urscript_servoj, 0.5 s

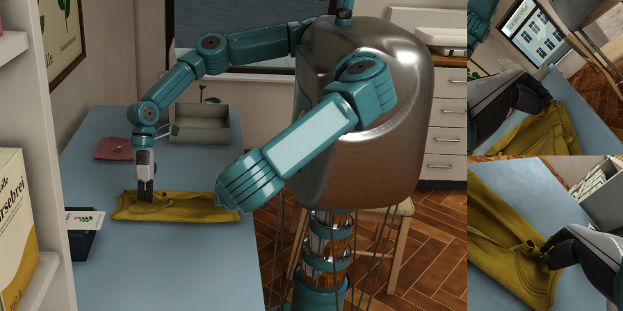R joints 86 3 -117 53 122 -45 -53, 517 7 43, 0 -19 -98, 1 98 -19, 0, tips 19 45 122, 21 59 126, 4 49 122. L joints 69 33 -119 106 51 8 0, 290 -31 27, 0 -49 -87, 1 87 -49, 0, tips 12 -49 121, 21 -54 125, 3 -57 126. Torso joints 357. Base. Camera 372 1104 710, -7 -90 -44, -100 5 5
servoj([1.5052, 0.0565, -2.0341, 0.9337, 2.1322, -0.7825, -0.9228]) # right
rq_move(255) # right
set_thumb([0.019, 0.045, 0.122]) # right
set_index([0.021, 0.059, 0.126]) # right
set_middle([0.004, 0.049, 0.122]) # right
servoj([1.2061, 0.5739, -2.0830, 1.8506, 0.8826, 0.1342, 0.0058]) # left
rq_move(255) # left
set_thumb([0.012, -0.049, 0.121]) # left
set_index([0.021, -0.054, 0.125]) # left
set_middle([0.003, -0.057, 0.126]) # left
set_torso([0.357])
set_base([0.000, 0.000, 0.0000])

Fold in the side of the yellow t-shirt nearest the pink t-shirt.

servoj([1.4960, 0.0387, -2.0357, 0.9099, 2.1274, -0.7884, -0.9216]) # right
set_thumb([0.020, 0.076, 0.104]) # right
set_index([0.020, 0.031, 0.112]) # right
set_middle([0.004, 0.043, 0.119]) # right
servoj([1.2064, 0.5743, -2.0917, 1.8441, 0.8785, 0.1538, 0.0078]) # left
set_thumb([0.020, -0.074, 0.105]) # left
set_index([0.020, -0.032, 0.113]) # left
set_middle([0.005, -0.045, 0.119]) # left
